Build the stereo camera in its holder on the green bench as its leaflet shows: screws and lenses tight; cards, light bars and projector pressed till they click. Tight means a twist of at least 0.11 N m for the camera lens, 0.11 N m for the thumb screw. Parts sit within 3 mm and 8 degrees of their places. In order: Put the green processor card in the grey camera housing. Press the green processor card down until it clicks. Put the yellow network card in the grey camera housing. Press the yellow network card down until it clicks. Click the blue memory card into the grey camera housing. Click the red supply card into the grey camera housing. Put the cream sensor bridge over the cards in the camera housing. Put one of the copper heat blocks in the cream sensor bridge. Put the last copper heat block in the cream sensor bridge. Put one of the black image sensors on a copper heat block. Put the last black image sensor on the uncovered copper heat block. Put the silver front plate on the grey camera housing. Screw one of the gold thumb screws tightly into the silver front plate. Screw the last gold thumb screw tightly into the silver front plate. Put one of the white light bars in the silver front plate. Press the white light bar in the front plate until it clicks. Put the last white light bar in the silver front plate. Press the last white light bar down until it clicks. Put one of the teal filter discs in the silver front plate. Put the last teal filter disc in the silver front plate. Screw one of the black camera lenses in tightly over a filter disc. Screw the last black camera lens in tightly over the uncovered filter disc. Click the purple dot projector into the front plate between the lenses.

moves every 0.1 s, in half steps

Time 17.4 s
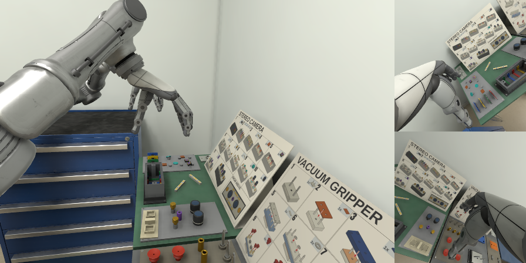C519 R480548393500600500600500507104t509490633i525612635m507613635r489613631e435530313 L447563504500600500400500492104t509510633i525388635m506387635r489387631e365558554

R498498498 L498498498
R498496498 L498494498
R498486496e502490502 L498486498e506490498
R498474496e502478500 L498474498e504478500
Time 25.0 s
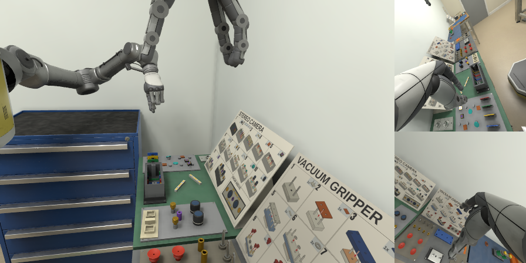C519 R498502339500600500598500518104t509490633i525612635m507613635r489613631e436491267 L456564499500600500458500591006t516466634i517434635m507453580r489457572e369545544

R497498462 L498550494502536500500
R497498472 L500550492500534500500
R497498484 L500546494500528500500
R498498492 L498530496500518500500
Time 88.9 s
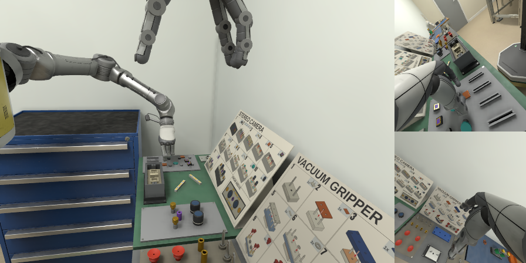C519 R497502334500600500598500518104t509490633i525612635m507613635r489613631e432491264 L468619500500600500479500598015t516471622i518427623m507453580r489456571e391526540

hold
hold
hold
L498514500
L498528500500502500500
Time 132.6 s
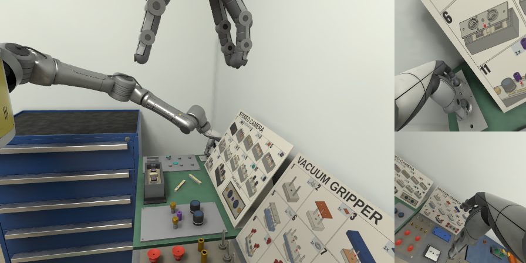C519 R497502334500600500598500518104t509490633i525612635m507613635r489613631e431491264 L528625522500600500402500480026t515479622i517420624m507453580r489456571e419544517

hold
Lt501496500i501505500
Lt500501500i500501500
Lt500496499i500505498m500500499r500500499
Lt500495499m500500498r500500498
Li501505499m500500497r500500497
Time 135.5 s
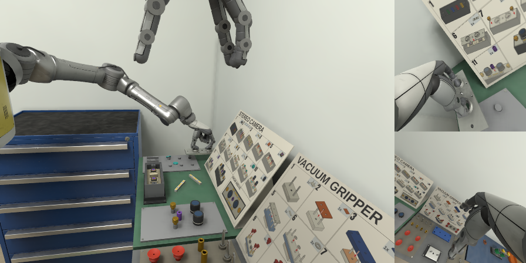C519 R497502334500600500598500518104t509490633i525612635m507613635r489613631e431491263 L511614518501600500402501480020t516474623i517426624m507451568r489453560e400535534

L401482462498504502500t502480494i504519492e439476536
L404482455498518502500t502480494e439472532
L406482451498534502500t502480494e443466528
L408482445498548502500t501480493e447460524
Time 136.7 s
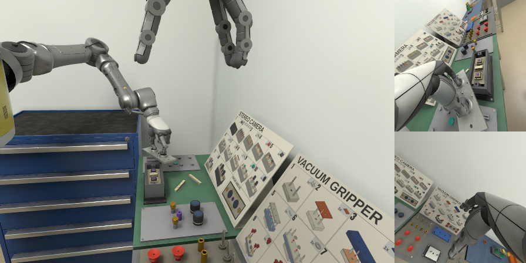C519 R497502334500600500598500518104t509490633i525612635m507613635r489613631e432491264 L464602479500600498432501573019t516474622i519425624m507451568r489453560e384509543

L488484402498564502500t502480493
L498492400498560502500t503480493
L503502406498554502500t503480494
L503514430498538502500t503480494
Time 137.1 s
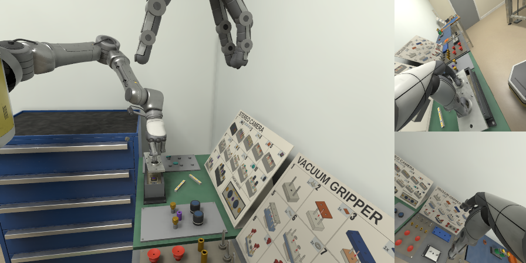C519 R498502334500600500598500518104t509490633i525612635m507613635r489613631e432491264 L463601459498600498469501595019t516474622i519425624m507451568r489453560e401508535

L503524460498522502500
L499518484498510500500
L498508496
L498500500500500500500
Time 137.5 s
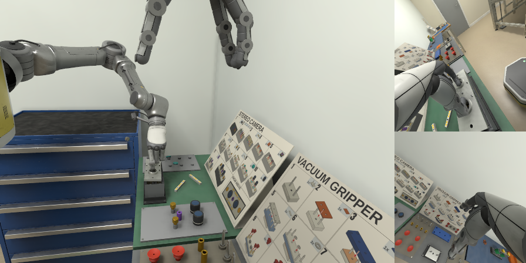C519 R498502334500600500598500518104t509490633i525612635m507613635r489613631e432491264 L463605454497600497479502598019t516474623i519425624m507451568r489453560e406512532

hold
hold
L500502502502496494500
L498506502504492490500
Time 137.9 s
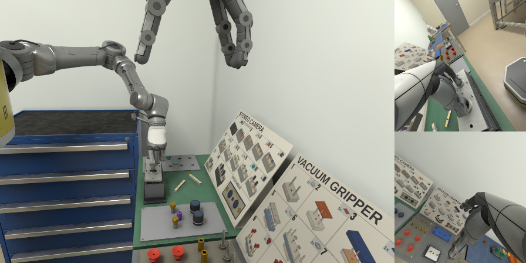C519 R498503334500600500598500518104t509490633i525612635m507613635r489613631e431491264 L464606454498600498478502597019t516474623i519425624m507451568r489453560e406512532

L496504500e500492500
L496504498e504496498
L498506498500500498500e510504494
L498508500
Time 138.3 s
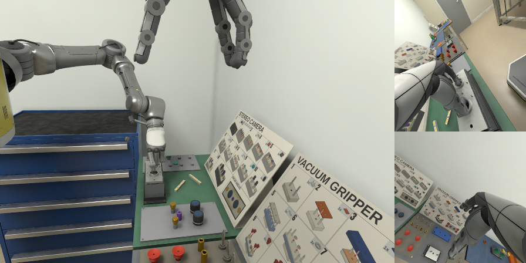C519 R497502334500600500598500518104t509490633i525612635m507613635r489613631e431491264 L464608454501600499475501597019t516474623i519425624m507451568r489453560e406511532

L496506500
L496504500
hold
hold
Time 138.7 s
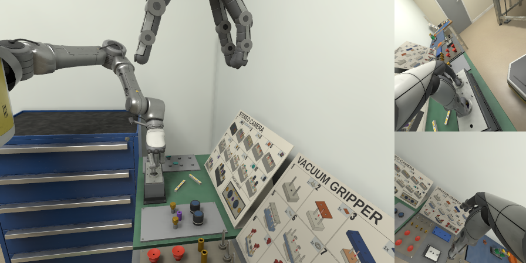C519 R497502334500600500598500518104t509490633i525612635m507613635r489613631e431491263 L464609454502600499475502597019t516474623i519425624m507451568r489453560e407512532

hold
L498502500t503485495i501515494
Lt501495499i500505499
Lt500501500i500499500
hold
Lt500501500i500498500
Lt500502500
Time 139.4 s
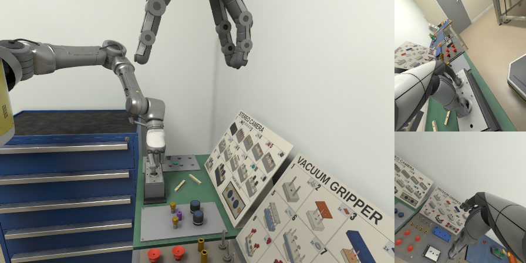C519 R498503334500600500598500518104t509490633i525612635m507613635r489613631e431491263 L464609454502600499475501597021t515475623i519424624m507451568r489453560e407512532

Lt499504500i500496500
L496498500t499505500i499495500m500501504r500501503
Lt499503500i498496500m500502507r500501506
Li498499500m500502508r500501506
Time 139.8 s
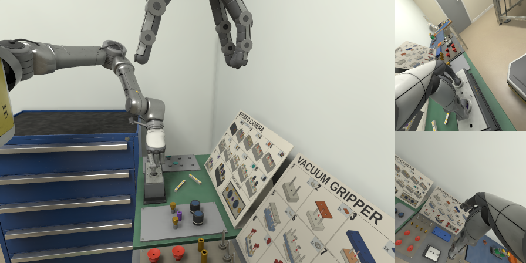C519 R497502334500600500598500518104t509490633i525612635m507613635r489613631e431491263 L464609454502600499475501597027t515479623i518419624m507453572r489454564e407512532

L498496500m500500507r500501506
L498486500m500500505r500502504
L498474500r500502504
L496470500m500500502
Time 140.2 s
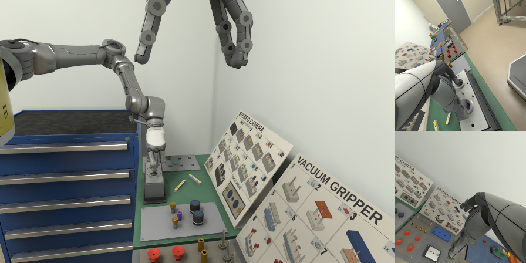C519 R498502334500600500598500518104t509490633i525612635m507613635r489613631e431491263 L464607454502600499475501597027t515479623i517419624m507453579r489456570e406511533

L496474500
L496484500
Lt500499499
hold
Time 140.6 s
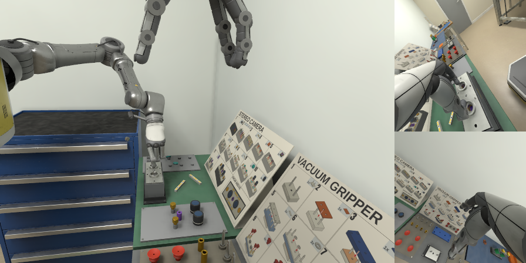C519 R497502334500600500598500518104t509490633i525612635m507613635r489613631e431491263 L463603454502600499475501597027t515479623i517419624m507453580r489457571e405509533

hold
hold
hold
L498500500
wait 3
Lt500501501i500499501m500500501
Lt498506506i501492507m499499512
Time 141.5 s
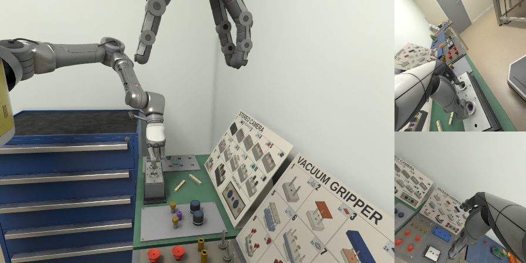C519 R498502334500600500598500518104t509490633i525612635m507613635r489613631e431491263 L464603454502600499475501597026t515479622i517419624m507453580r489457571e405509533

Lt496517512i502480512m498485537
Lt495526510i506474509m499461549
Lt496523504i507483503m501439538
Li507491499m502451516
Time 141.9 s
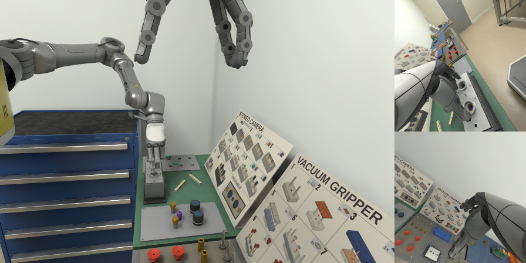C519 R498502334500600500598500518104t509490633i525612635m507613635r489613631e431491263 L464603454502600499475501597085t510504634i522392636m505415633r489457571e405509533

Lt499506499m501472502
hold
Li500499500m500497500
L500492494500496500500t501495500i500504500m500505500
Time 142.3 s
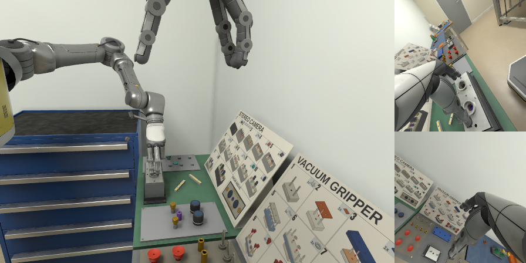C519 R498502334500600500598500518104t509490633i525612635m507613635r489613631e431491263 L464603454502600499475501597104t509510633i526388635m507387635r489457571e405509533

L503482484500490500500t501492500i500508500m500509500
L511480470500480500500t502490500i500510500m500512500
L518488455500468500500t502490500m500511500
L522494441500462500500t502490500i500506499m500511500
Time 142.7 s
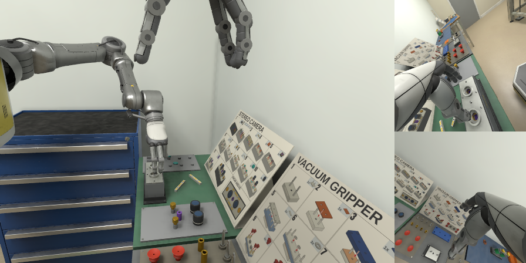C519 R497502334500600500598500518104t509490633i525612635m507613635r489613631e431491263 L466600448501600500462501592082t511498633i526399636m507400635r489457571e407509532

L522500437500458500500t502490501i500508500m500510500
L524504439500454500500t502489501i500510500m500511500
L526504439500450498500t502489500i500510500m500511500
L526504439500448498500t502491500i500510500m500511500
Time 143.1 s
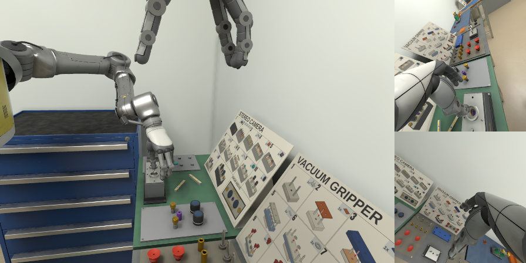C519 R498502334500600500598500518104t509490633i525612635m507613635r489613631e431491263 L472601435500600501434499575056t513485634i526411635m507414635r489457571e413526527

L526504439498448498500t501491500i500510500m500510500e540578453
L526504439498446498500t501491500i500511500e546570442
L526504439500446498500t501492500i500507500m500505500e551564430
L526504439502448498500t500497500i500505500m500504500e553558420
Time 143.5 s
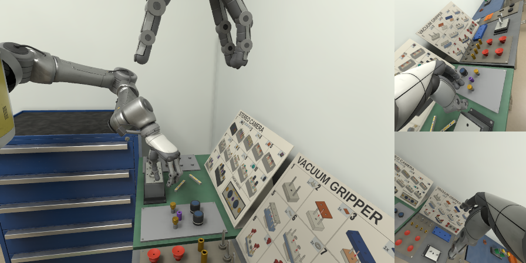C519 R497502334500600500598500518104t509490633i525612635m507613635r489613631e432491264 L477601424500600500413500548036t514475634i526422636m507424635r489457571e422540516

L524506439502450498500t500497500i500504500e551552414
L524508439500450498500t500495499i500504499m500503499r500500499e549544410
L524512439500452498500t500499500i500501500m500501500r500499500
L524516441502454500500t500498500i500502500m500501500
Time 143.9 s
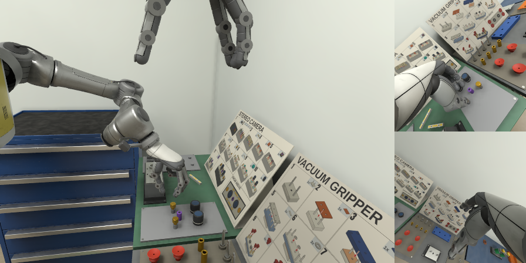C519 R498503334500600500598500518104t509490633i525612635m507613635r489613631e432491264 L483603411500600499401500514026t515470634i526428635m507428635r489457571e432550498

L522520445502458500500t500501500i500500501m500499500r500500501
L516526455502466500500t500501500
L511532470500476498500i500499500
L505528484500484498500
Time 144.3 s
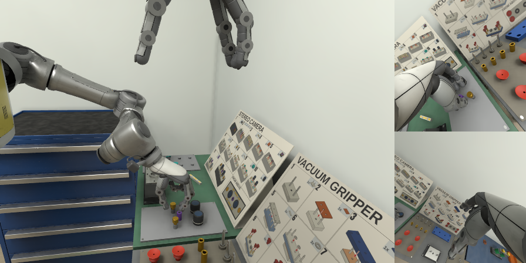C519 R498503334500600500598500518104t509490633i525612635m507613635r489613631e432491264 L488609399499600500401499484027t515471634i526428636m507427635r489457572e436557481

L500516496
hold
L496500502
hold
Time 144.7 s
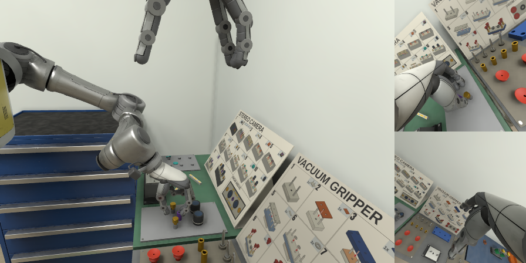C519 R497502334500600500598500518104t509490633i525612635m507613635r489613631e432491264 L488611398500600500402500481028t515471634i526427636m507427635r489457572e436559479

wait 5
L498498502
L498498504
hold
hold
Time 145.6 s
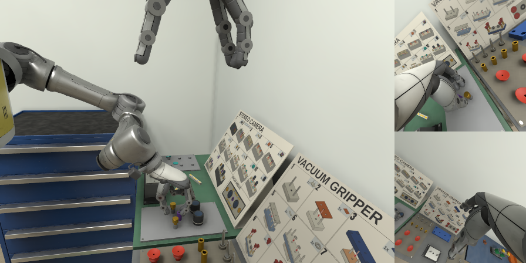C519 R498502334500600500598500518104t509490633i525612635m507613635r489613631e432491264 L488611399500600500402500481028t515471634i526427636m507427635r489457572e436559480

hold
L500512502e502498498
L500526502
L500530502
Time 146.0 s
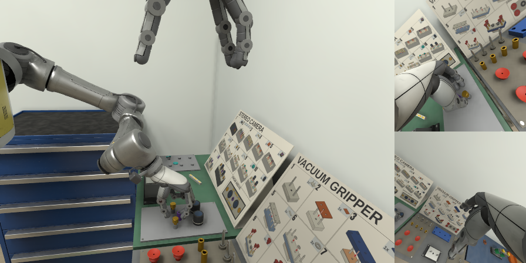C519 R498502334500600500598500518104t509490633i525612635m507613635r489613631e432491264 L488615399500600500402500481028t515471634i526427636m507427635r489457572e436559479

L498524502
L498512502
hold
hold
Lt500499501i500502500m500501501
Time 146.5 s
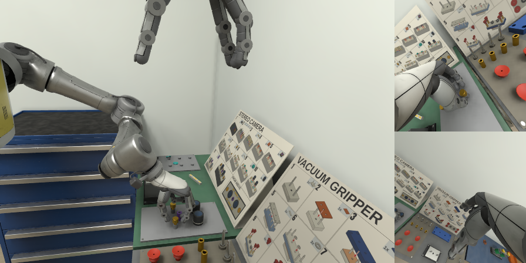C519 R498502334500600500598500518104t509490633i525612635m507613635r489613631e432491264 L489618399500600500402500481028t515471634i526427636m507427635r489457572e435561479

Lt501496501i500506500m500504501
Lt501495500
Lt501494500i500506500m500506500
Lt501494500i500506500m500506500
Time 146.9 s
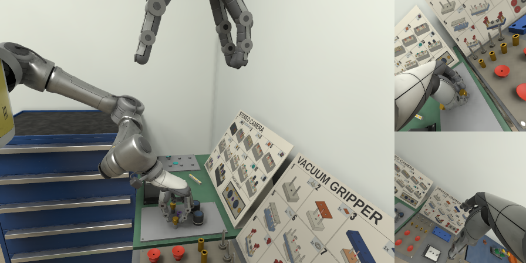C519 R498502334500600500598500518104t509490633i525612635m507613635r489613631e432491264 L489618399500600500402500481016t516466635i526434636m507433636r489457572e435561479

Lt501495500i500506500m500506500
Lt500499500m500506500
Li500501499m500506499
Lt501497499i499502499m500501499
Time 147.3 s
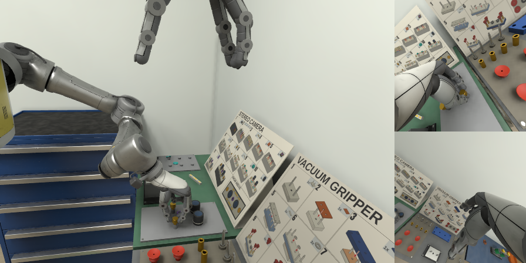C519 R498502334500600500598500518104t509490633i525612635m507613635r489613631e432491264 L489618399500600500402500481012t516466635i526437636m507439636r489457572e435561479

Lt501488497i499506498m500503498r500500498
Lt502482495i498509498m500505497r500500497
Lt502483495i498509497m500507497r500500497
Lt502484495i498510497r500500497
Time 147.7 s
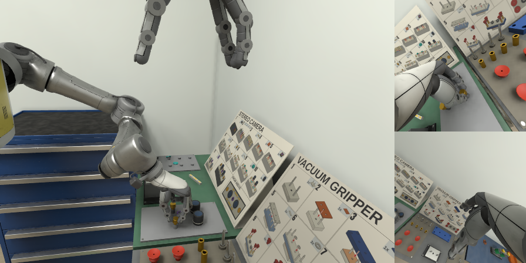C519 R498502334500600500598500518104t509490633i525612635m507613635r489613631e432491264 L489618399500600500402500481009t516463635i526437636m507439635r489456569e435561479

Lt502484495r500500497
Lt502483495r500500497
Lt502483494r500500497
Lt502482494m499507496r500499497
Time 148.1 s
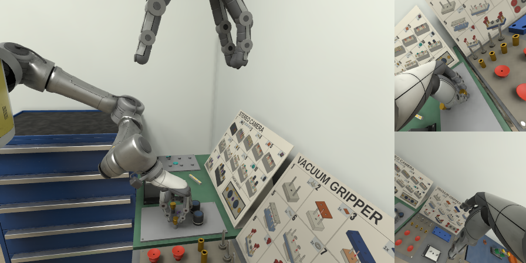C519 R498502334500600500598500518104t509490633i525612635m507613635r489613631e432491264 L489618399500600500402500481009t516463635i526438636m507438635r489456565e435561479

Lt502482494i497511496m499508496r500499497
Lt502482494r500499497e516468499
Lt502481494e530436499
Lt502481494r500499498e534424495
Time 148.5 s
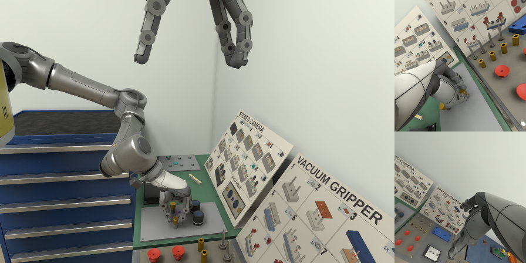C519 R498502334500600500598500518104t509490633i525612635m507613635r489613631e432491264 L489618399500600500402500481008t516463635i526437636m507439635r489455561e438554479

L496498500t502481493e532422491
Lt502480493i498512496r499498499e526432489
L498498502t502480492i498512495m500508496
Lt502480492
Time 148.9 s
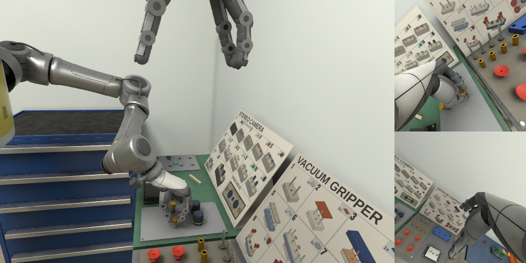C519 R498503334500600500598500518104t509490633i525612635m507613635r489613631e432491264 L489618399500600500402500481008t516463634i526438636m507439635r488453560e443542478

Lt502479492i497512495m499509496
Lt502479493m499509496
Lt502479493
L498490500t501479493
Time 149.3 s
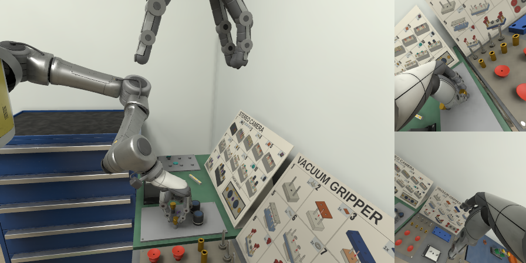C519 R498502334500600500598500518104t509490633i525612635m507613635r489613631e432491264 L489618399500600500402500481008t516463634i526437636m506439635r488453560e443542478

L496470502t501479493
L494452506500498500500t501479492e506468506
L491446516500494500500t501479492e505464514
L485450533500490500500t501479492e499468526
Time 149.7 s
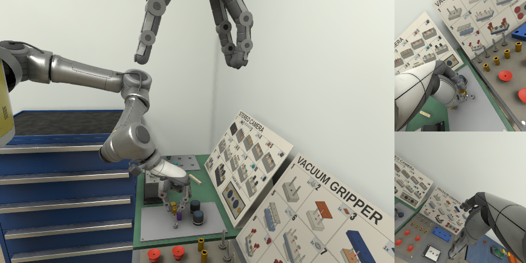C519 R498503334500600500598500518104t509490633i525612635m507613635r489613631e432491264 L488609401500600500402500478008t516462634i526437636m506439635r488453560e443537480

L478454553500484500500t501479492e491474540
L471460571500480500500t501479493e484480553
L465466585502478502500t501480493e478482561
L461472593502474502500t501480493e472486565
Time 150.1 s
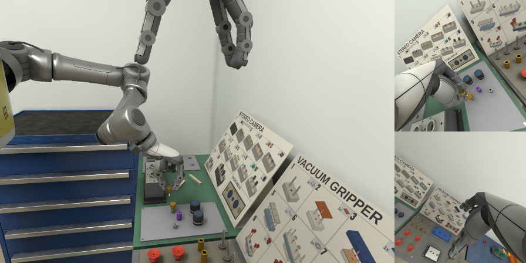C519 R498502334500600500598500518104t509490633i525612635m507613635r489613631e432491264 L482600416500600500407500464008t516463634i526437636m506439635r488453560e440532491

L462480597500472502500t501479493e466490567
L460486598500472500500t501479493m500508497e462490567
L460486598502472500500t501479493e462488561
L460486598502472502500t501479492i497513495m500508496e458488562
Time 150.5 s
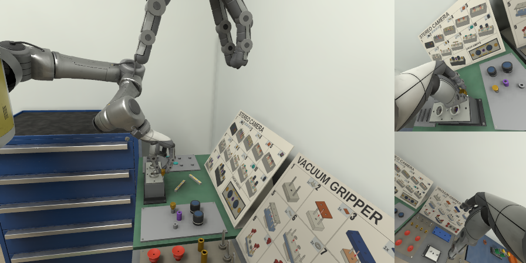C519 R498502334500600500598500518104t509490633i525612635m507613635r489613631e432491264 L474597437501600500416501446008t516462635i526437636m507439636r488453560e432529506

L460488598502472502500t501479493e452492564
L460490600502472502500t501479493e450488560
L460492600500472502500t501479492e442486564
L461496595500474500500t500479492e442486558
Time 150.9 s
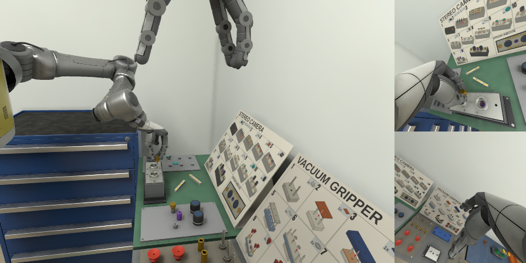C519 R498502334500600500598500518104t509490633i525612635m507613635r489613631e432491264 L466595457500600499428500430008t516462635i526437636m507439635r488453560e421527520

L463506587502478500500t500479492
L471516573502484502500t500479492
L480528547500490502500t500479492
L489528524500494500500t500479492
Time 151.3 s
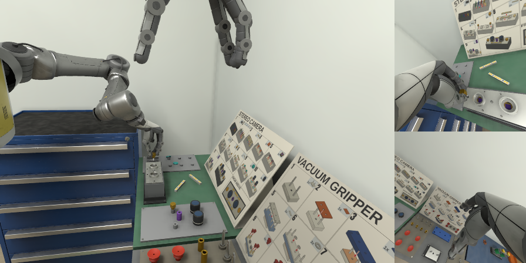C519 R497502334500600500598500518104t509490633i525612635m507613635r489613631e432491264 L461600470500600499436499423008t516462634i526437636m507439635r488453560e410527529

L494518510502496500500t500479492
Lt500479492
Lt500479492
L498500500t500479492
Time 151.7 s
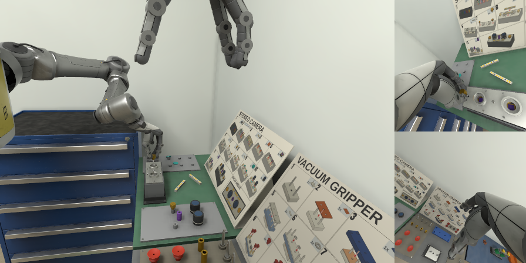C519 R498503334500600500598500518104t509490633i525612635m507613635r489613631e432491264 L461601471500600500437500422008t516462634i526437636m507439635r488453560e410528529

Lt500479492
Lt500480492
L498498500t500480493
Lt500479493
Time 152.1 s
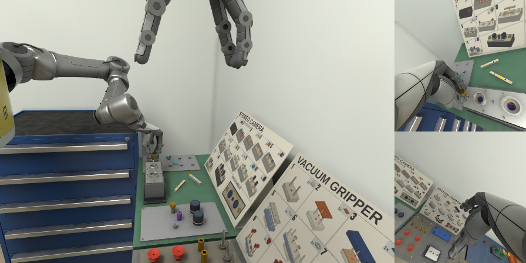C519 R498502334500600500598500518104t509490633i525612635m507613635r489613631e432491264 L461601471500600500437500422008t516463634i526437636m507439635r488453560e410528529

Lt500479493i498513496
Lt500479493
Lt500479492
L498498498t500479492i497512495
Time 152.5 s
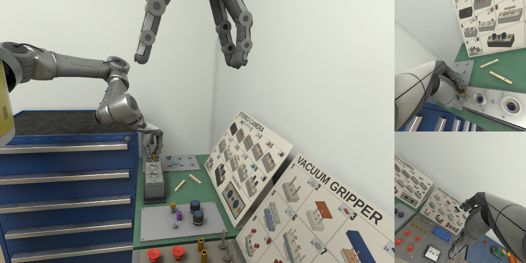C519 R498502334500600500598500518104t509490633i525612635m507613635r489613631e432491264 L461601471500600500437500422008t516463634i527438636m507439635r488453560e410528529

Lt500479492
Lt500479492
Lt500479493
Lt500480493
